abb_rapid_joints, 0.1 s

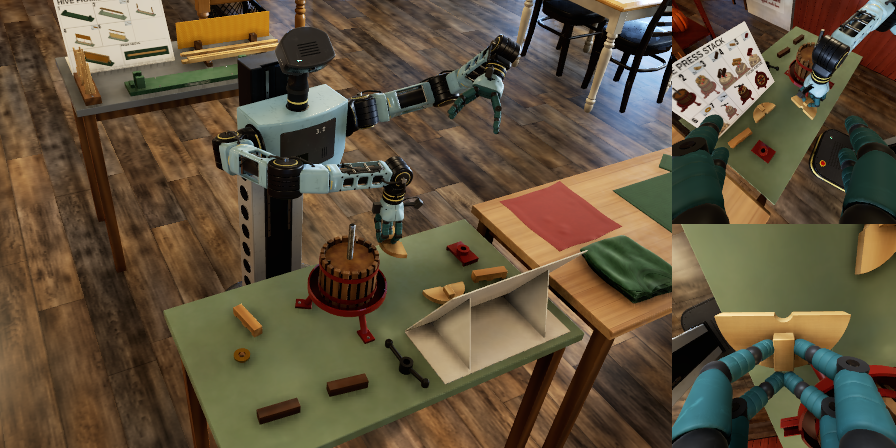R joints 103 2 -98 79 104 -88 96, 445 58 880, -1 -5 -100, 93 -37 1, 14, tips 19 -15 131, 19 15 131, -19 6 130, -19 -6 130. L joints 115 73 -68 80 -51 102 -122, 444 338 1183, 30 -67 -68, -89 -45 5, 112, tips 19 66 131, 19 -66 131, -19 -66 131, -19 66 131. Torso joints 572. Base. Camera 1493 -930 2046, -62 48 -62, 58 82 5
T_ROB_R: MoveAbsJ [103.3,2.4,-98.3,78.8,104.4,-87.8,96.5], vmax, fine, tool0;
T_ROB_R: g_MoveTo 14.5;
T_ROB_R: Set_thumb [18.6,-15.2,130.7];
T_ROB_R: Set_index [18.6,15.4,131.4];
T_ROB_R: Set_middle [-18.6,5.5,130.1];
T_ROB_R: Set_ring [-18.6,-5.5,130.1];
T_ROB_L: MoveAbsJ [114.7,72.7,-67.8,80.5,-51.1,102.1,-122.1], vmax, fine, tool0;
T_ROB_L: g_MoveTo 111.7;
T_ROB_L: Set_thumb [18.6,66.1,131.0];
T_ROB_L: Set_index [18.6,-66.2,131.0];
T_ROB_L: Set_middle [-18.6,-66.2,131.0];
T_ROB_L: Set_ring [-18.6,66.2,131.0];
Set_torso [572.2];
Set_base [0.0,0.0,0.0];

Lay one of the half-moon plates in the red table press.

T_ROB_R: MoveAbsJ [107.9,6.4,-95.7,81.9,109.0,-91.9,109.1], vmax, fine, tool0;
T_ROB_R: g_MoveTo 0.0;
T_ROB_R: Set_thumb [18.6,-5.0,126.5];
T_ROB_R: Set_index [18.6,-3.1,123.5];
T_ROB_R: Set_middle [-18.6,-7.5,123.1];
T_ROB_R: Set_ring [-18.6,7.5,123.1];
